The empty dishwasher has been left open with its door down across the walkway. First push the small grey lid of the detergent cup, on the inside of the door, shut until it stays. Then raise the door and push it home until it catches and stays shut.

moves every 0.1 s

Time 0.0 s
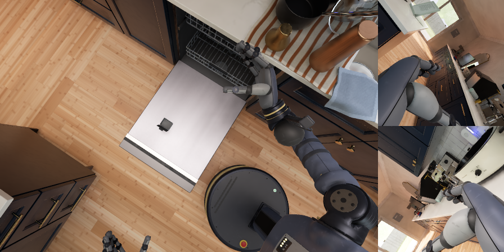C584 R536628299406487531532492594096t515488623i521606624m504606625r487607622l472604602e610708270 L463661184502489599600500498096t515512623i521394624m504394625r487393622l472396602e529728104

hold
R497506497500500498500
R493515493499499496500
R487527487499498494500
R482537482499498491500e506513488
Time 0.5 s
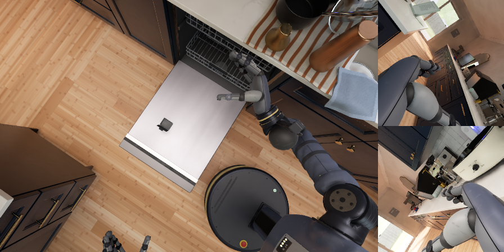C584 R532637295405494529530491595096t515488623i521606624m504606625r487607622l472604602e610710268 L463661184502489599600500498096t515512623i521394624m504394625r487393622l472396602e529728104

R480543479498498489500e507513487
R479545478498497489500e505513486
R479545478498497488500e503513485
R478545478498497488500e501512486
R478545478498497488500e500510486
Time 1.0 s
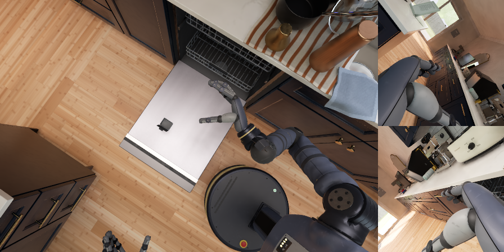C584 R520662283404516525523488597096t515488623i521606624m504606625r487607622l472604602e612717260 L463661184502489599600500498096t515512623i521394624m504394625r487393622l472396602e529728104

R478546478499497488500e499510486
R478545479499498488500e497509486
R478545478498497488500e495509486
R478545478498497488500e493508487
R478545478498497488500e492507487
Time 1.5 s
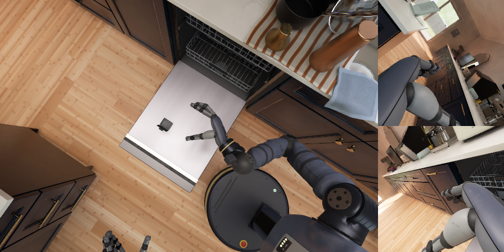C584 R508687271409537520516487598096t515488623i521606624m504606625r487607622l472604602e610722252 L463661184502489599600500498096t515512623i521394624m504394625r487393622l472396602e529728104

R478545479498497488500e490506487
R478545478498497487500e489506486
R478545478498497487500e487505486
R478545478498498488500e486504486
R478545479498498488500e485504486
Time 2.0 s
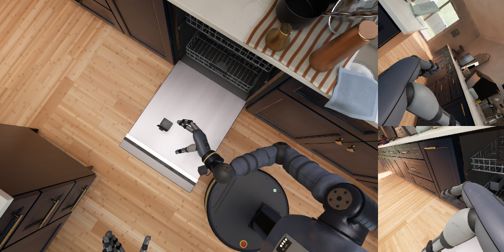C584 R497713259419558514508487599096t515488623i521606624m504606625r487607622l472604602e604725245 L463661184502489599600500498096t515512623i521394624m504394625r487393622l472396602e529728104

R477545478498497488500e484503485
R477545478498497488500e482501488
R477545478498497488500e479496497
R478544479498497489500e478495496
R479543480498498489500e478496489
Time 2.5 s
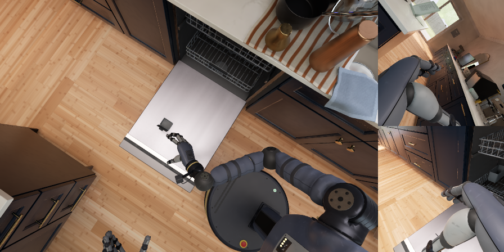C584 R485738248433574508500490599096t515488623i521606624m504606625r487607622l472604602e594725240 L463661184502489599600500498096t515512623i521394624m504394625r487393622l472396602e528729104

R482536482498498491500
R487526486499498493500
R492515492499499496500
R497506497
hold
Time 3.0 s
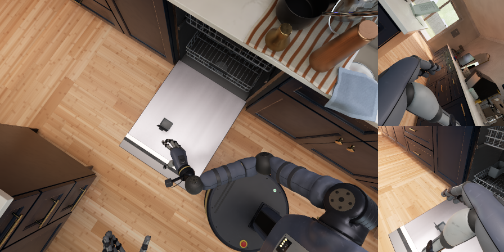C584 R480748242440580505498492600096t515488623i521606624m504606625r487607622l472604602e587724234 L463661184502489599600500498096t515512623i521394624m504394625r487393622l472396602e529728104

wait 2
R500501501 L500501500
R500503500e500503502 L500503500e500503500
R500506500e500507501 L500506500e500507500
R500510500e500511501 L500510500e499511500
R500513500e500514500 L500513500e500514500
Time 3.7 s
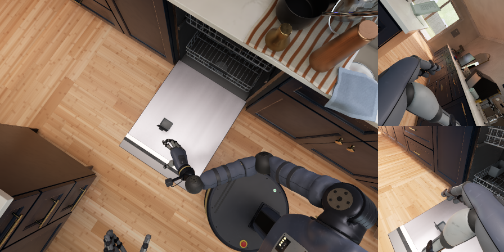C584 R480751242440580505498492600096t515488623i521606624m504606625r487607622l472604602e587727235 L463663184502489599600500498096t515512623i521394624m504394625r487393622l472396602e529731104

R500516500e500517500 L500516500e500517500
R500519500e500519500 L500519500e500519500
R500522500e500521500 L500522500e501521499
R500524500e501522499 L500524500e503522499
R500526500e501522499 L500526500e504522498
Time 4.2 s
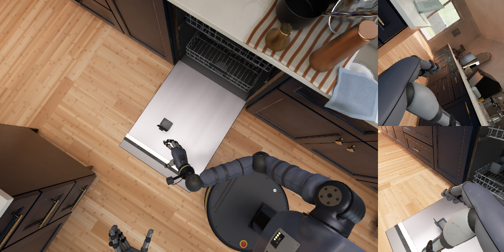C584 R480762242440580505498492600096t515488623i521606624m504606625r487607622l472604602e587737234 L463674184502489599600500498096t515512623i521394624m504394625r487393622l472396602e529741104

R500523500e500521500 L500523500e502521499
R500521500e500521500 L500521500e501521500
R500520500e500521500 L501520500e500521500
R500520500e500521500 L501521500e500521500
R500520500e500521500 L500520500e500521500
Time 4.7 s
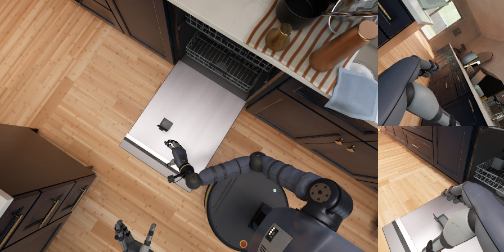C584 R480774242440580505498492600096t515488623i521606624m504606625r487607622l472604602e587749234 L463687184502489599600500498096t515512623i521394624m504394625r487393622l472396602e530753104

R500521500e500521500 L500521500e500521500
R500520500e500521500 L500520500e499521500
R500520500e500521500 L500521500e500521500
R500520500e500520500 L500520500e499520500
R500520500e500520500 L500520500e499520500
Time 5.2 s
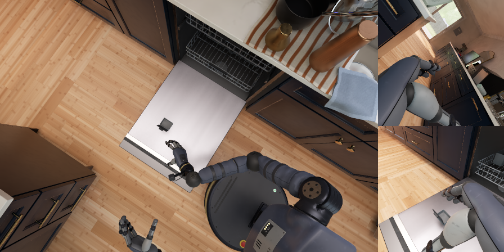C584 R480785243440580505498492600096t515488623i521606624m504606625r487607622l472604602e587760234 L463698184502489599600500498096t515512623i521394624m504394625r487393622l472396602e530764104

R500521500e500521500 L500520500e500521500
R500521500e500521500 L500521500e500521500
R501520500e500521500 L500520500e500521500
R501519500e500520501 L500520500e499520500
R500521500e500520500 L500521500e501521500
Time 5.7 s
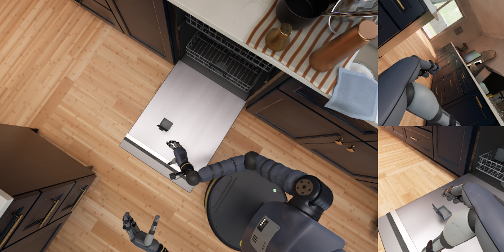C584 R480796243440580505498492600096t515488623i521606624m504606625r487607622l472604602e588771234 L463709184502489599600500498096t515512623i521394624m504394625r487393622l472396602e530775104

R500521500e500520500 L500521500e501521500
R500521500e500521500 L500520500e500520500
R500520500e500521500 L500520500e499520500
R500519500e499521500 L501520500e499521500
R500521500e500521500 L500521500e500521500
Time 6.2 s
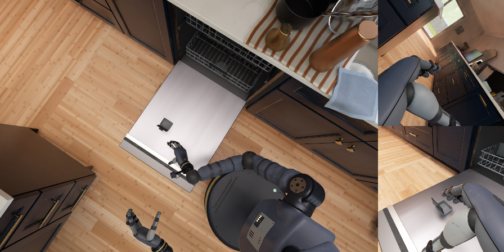C584 R480807242440580505498492600096t515488623i521606624m504606625r487607622l472604602e587782234 L463720184502489599600500498096t515512623i521394624m504394625r487393622l472396602e530787103

R500521500e500521500 L500520500e500521500
R500521500e500521500 L500521500e500521500
R500520500e500521500 L500520500e499521500
R500520500e500521500 L500521500e500521500
R500521500e500521500 L500521500e500521500
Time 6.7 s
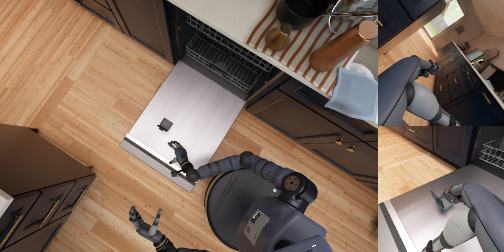C584 R480819243440580505498492600096t515488623i521606624m504606625r487607622l472604602e587794234 L463731184502489599600500498096t515512623i521394624m504394625r487393622l472396602e530798104

R500521499e500521500 L500521500e500521500
R500520499e500521500 L500520500e500521500
R500521500e500521500 L500521500e500521500
R500522501e500521500 L500521500e501521500
R500520500e500520500 L500520500e500520500
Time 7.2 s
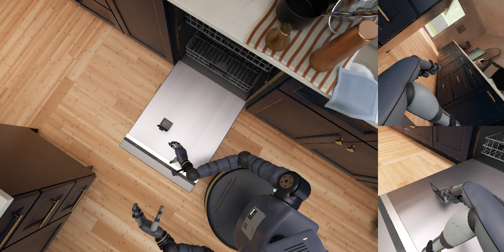C584 R480830242440580505498492600096t515488623i521606624m504606625r487607622l472604602e587805234 L463743184502489599600500498096t515512623i521394624m504394625r487393622l472396602e530809104

R500518500e500520500 L501519500e499520500
R500520500e500521500 L501520500e500521500
R500522500e500521500 L500521500e500521500
R500521500e500521500 L500521500e500521500
R500519500e500521501 L500519500e499521501
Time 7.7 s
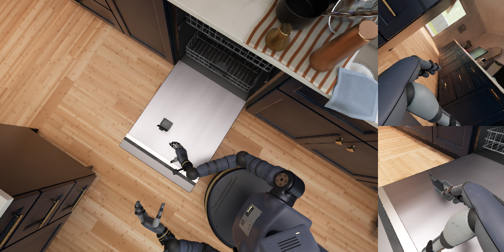C584 R480841242440580505498492600096t515488623i521606624m504606625r487607622l472604602e587816234 L463754184502489599600500498096t515512623i521394624m504394625r487393622l472396602e530820104

R500516500e499520501 L500516500e496520502
R500513500e499518501 L500513500e496517502
R500509500e500512501 L500510500e498512501
R500506500e500507500 L500506500e499507500
hold
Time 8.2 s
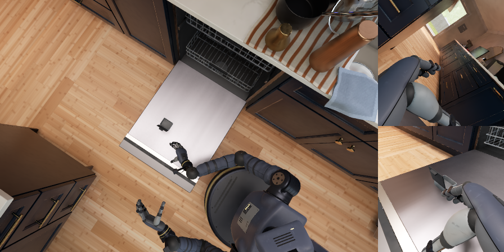C584 R480847242440580505498492600096t515488623i521606624m504606625r487607622l472604602e587824235 L463760184502489599600500498096t515512623i521394624m504394625r487393622l472396602e528828104

R501502500
hold
hold
hold
R490501505
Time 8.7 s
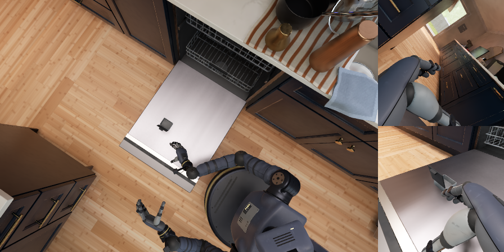C584 R480848243440580505498492600096t515488623i521606624m504606625r487607622l472604602e587824235 L463760184502489599600500498096t515512623i521394624m504394625r487393622l472396602e528828104

R478502511
R468502516
R462503521
R460503523
R463503524e466472506
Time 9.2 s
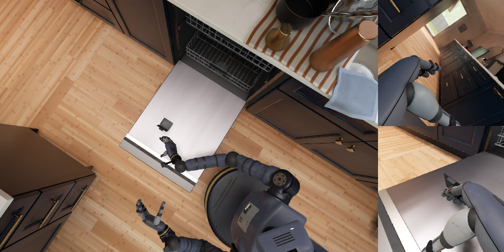C584 R461850253440580505498492600096t515488623i521606624m504606625r487607622l472604602e573816234 L463760184502489599600500498096t515512623i521394624m504394625r487393622l472396602e528828104

R474503526e474473514
R486502529
R500502528
R510502526
R515503524
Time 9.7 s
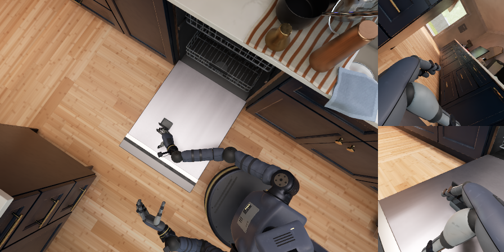C584 R459851267440580505498492600096t515488623i521606624m504606625r488607622l472604602e568809240 L463760184502489599600500498096t515512623i521394624m504394625r487393622l472396602e529828104

R515504523
R514505521
R512506518
R510508515
R508510513
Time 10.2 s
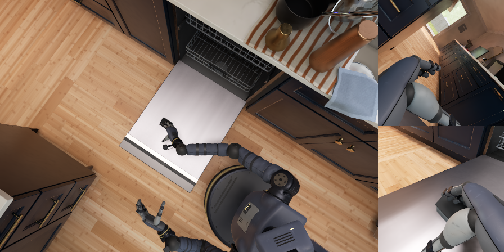C584 R465854277440580505498492600096t515488623i521606624m504606625r488607622l472604602e575812246 L463760184502489599600500498096t515512623i521394624m504394625r487393622l472396602e529828104

R506512509
R504514505
R501514502e499499501
R500514500
R501514501
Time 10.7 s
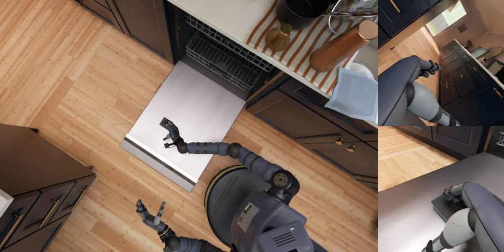C584 R466860279440579506498491600096t515488623i521606624m504606625r490609621l472604602e575812247 L463760184502488599600500498096t515512623i521394624m504394625r487393622l472396602e528828104

R501517500
R501515500r497497501
Rr496495502
R502511500r495494503
Rr494493503
R502508500r494492503 L500502501
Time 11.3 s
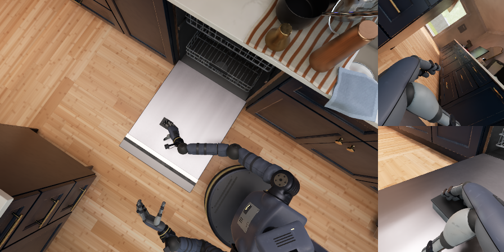C584 R466862279440579508498488599096t515488623i521606624m505607625r493611620l472604602e575812245 L464760184502488599600500498096t515512623i521394624m504394625r487393622l472396602e529828104

R502498499r493491504 L500510501498500496500
R504485497r493490504 L501519500497500491500
R510469494499500501500r493491503 L503528499496500487500
R518457493503501502500r497498500 L504535499495501484500
R531459492507503504500r501504499e532509514 L503538500494501482500
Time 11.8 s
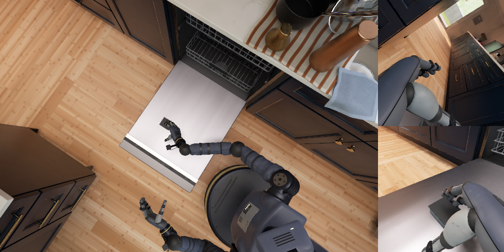C584 R471850277439579509499488599096t515488623i521606624m504607625r485601623l472604602e581814249 L465772184501494600598482498096t515512623i521394624m504394625r487393622l472396602e534830103

R541465492511504506500r502505498 L501539500493501481500
R546469492513504506500 L501538500493501481500
R548471492513504506500r501502499 L500538500493501482500
R548471493513504507500r501501500e540506509 L500538501493501482500
R548471493514504507500e539503509 L499538501493501481500
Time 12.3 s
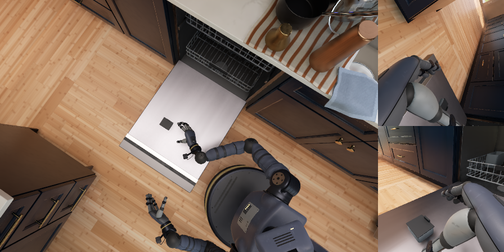C584 R494832274432567530508466594096t515488623i521606624m504607625r487607621l472605602e603820254 L465793184502506600586449501096t515512623i521394624m504394625r487393622l472396602e537831102

R548471492514505507500e537502507 L498538501493500481500
R548472490514505507500e535501505 L498539501493500482500
R548473488515505507500e534500504 L498540501493501482500
R548473486516505507500e532499502 L497540501494501482500
R547474483516505508500e530499500 L496540502494501481500
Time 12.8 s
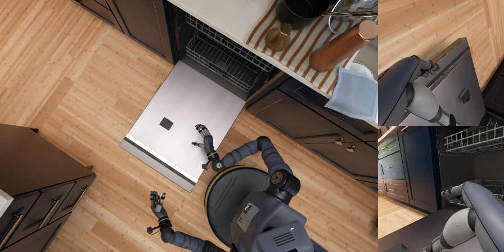C584 R520817269429548551521445581096t515488623i521606624m504607625r487607622l472605602e621820257 L464815185507516598564423508096t515512623i521394624m504394625r487393622l472396602e535830102

R546475481516505508500e527498499 L496542502493501481500
R545477477516505509500e528503491 L496544502493501482500
R545478474517506509500e532509477 L497546502493501482500
R543480471518506509500e532511470 L497549502493500482500
R541481469518506509500e531509468 L498552503493500482500
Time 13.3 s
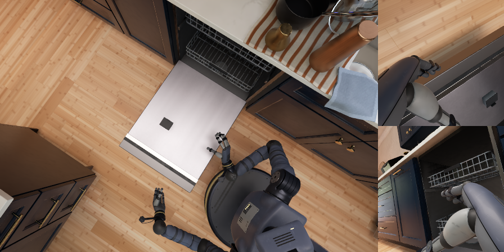C584 R544803257429519568538428558096t515488623i521606624m504607625r487607622l472605602e638822249 L462840186516524596534408517096t515512623i521394624m504394625r487393622l472396602e531829105

R539482467518506509500e529508467 L500555503494500484500
R539482466517506509500e528505468 L502555503495501486500
R538482466517506508500e528502468 L506555504496501489500
R535483468517505508500e523499476 L509553507497500492500
R528486474514504507500 L513545513497500495500e502501510
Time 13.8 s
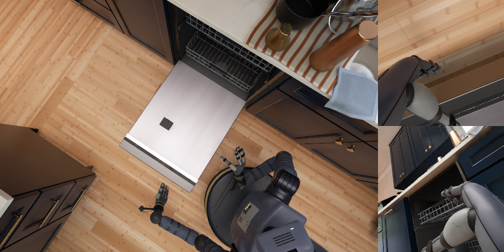C584 R565792240437486576553421530096t515488623i521606624m504607625r487607622l472605602e652824234 L465869188523526594511404524096t515512623i521394624m504394625r487393622l472396602e529829112

R519490482510503505500 L515534519498500497500e499500507
R510495491 L517520527499499498500e499500506
R503499497 L518509531499499499500e498499505
L516502529e497498504
L512501522e496498502
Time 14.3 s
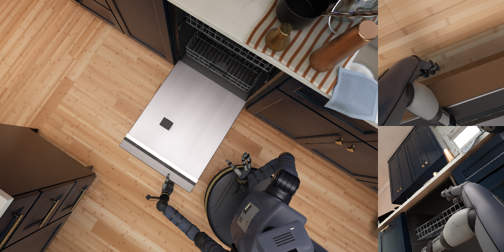C584 R570789235439477576557421522096t515488623i521606624m504607625r487607622l472605602e655823232 L473880202524527593508404526096t515512623i521394624m504394625r487393622l472396602e528829115

L507500512e497499500
hold
L500499500
hold
L500498500
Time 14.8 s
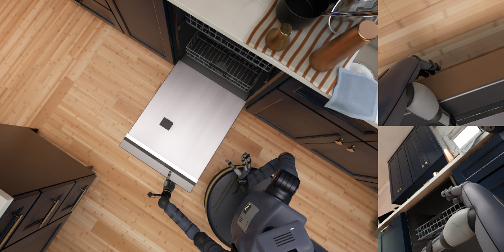C584 R570789235439477576557421522096t515488623i521606624m504607625r487607622l472605602e655823232 L475880205524527593508404526096t515512623i521394624m504394625r487393622l472396602e527828115

L501488500501501500500
L501476500502502500500
L501461501503503500500
L502447504505504500500
L503437507506504500500l498507505
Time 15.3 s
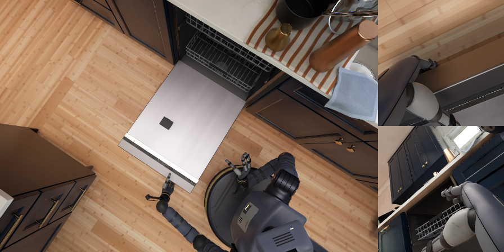C584 R570789235439477576557421522096t515488623i521606624m504607625r487607622l472605602e654823233 L476863203529524593510403521096t515512623i522388622m504394625r488393621l473390598e526828111

L503436508506504499500i499507503l498508505
L504437509506505499500i499509503l498509506
L505437510507505499500i500510504l498507504
L506436512507505498500i500511504l498507504
L506436513507505498500i501512505l499509506
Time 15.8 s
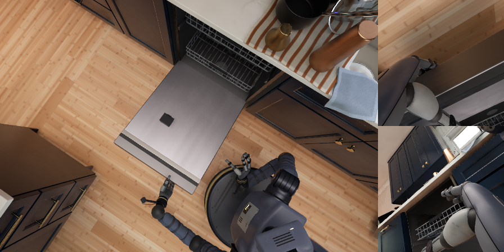C584 R570789235439477576557421522096t515488623i521606624m504607625r487607622l472605602e655823233 L478833206537515592510401513096t515512623i520390622m504394625r488393622l471393601e520825111

L508437515507504498500i501513505
L509438517507504498500i501513504l500508504
L510438519508504498500i501514505
L511438520508504498500l501506503
L512439521507504497500i501512504l501506503
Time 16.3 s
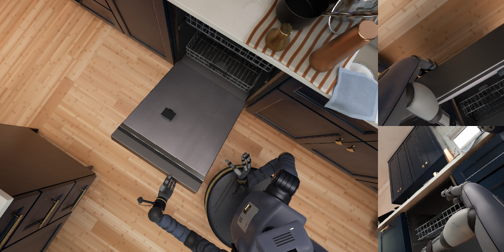C584 R570789235439477576557421522096t515488623i521606624m504607625r487607622l472605602e655823232 L482804212543506590507400503096t515512623i520392623m504391625r487392621l470399604e511820120

L513439523507504497500i501514504m500503501l502505502e480482527
L514440525508504498500m500504501l502503501e477478521
L516441526508503498500m500505501r500502501e478476520
L517442527508503497500i502515504l502501500e478474519
L518443529509503497500i502516505m501508502r500504501l502500500e481474522
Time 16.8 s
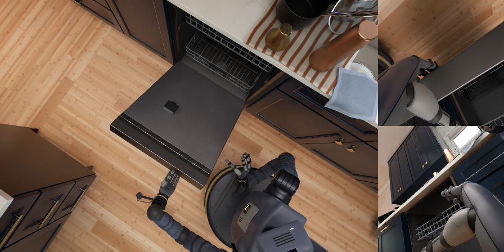C584 R570790235439477576557421522096t515488623i521606624m504607625r487607622l472605602e655823232 L489776223548497588503400496096t515512623i521391623m504389624r487391621l472402605e499808130

L520444531509502497500i502517505e483473522
L521445532509501497500i502518505m501509502l500497499e483471520
L522446534510501497500m501510502r501504501l499496498e485470520
L523448535510501497500i501517505m501510502r501504501l499496498e486468519
L525449536510501497500e487465518
